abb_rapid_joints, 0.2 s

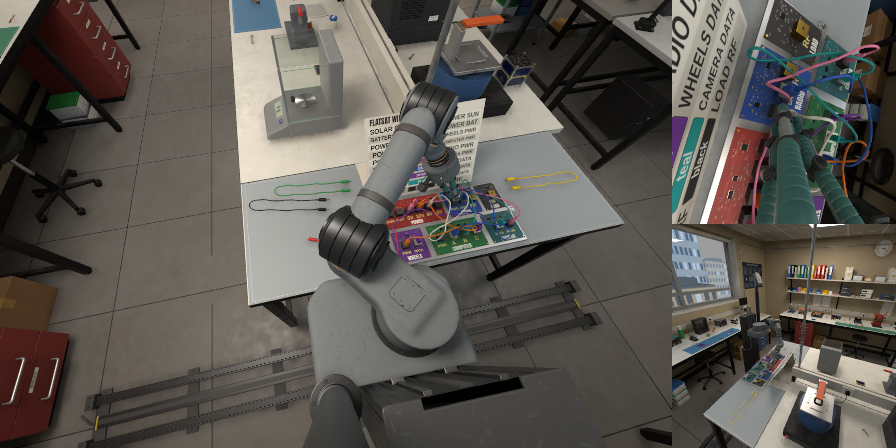R joints -36 78 66 84 -75 41 24, 446 -345 929, -20 -52 -83, -29 -78 56, 15. Torso joints 894. Base. Camera 2 158 1708, 46 -8 -89, -17 -98 0
MoveAbsJ [-35.9,77.7,65.8,83.7,-75.1,40.9,24.0], vmax, fine, tool0;
g_MoveTo 15.3;
Set_torso [893.7];
Set_base [0.0,0.0,0.0];

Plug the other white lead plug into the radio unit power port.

MoveAbsJ [-35.8,77.6,66.9,83.0,-75.3,40.6,24.4], vmax, fine, tool0;
g_MoveTo 5.7;
Set_base [0.0,-0.2,0.0];
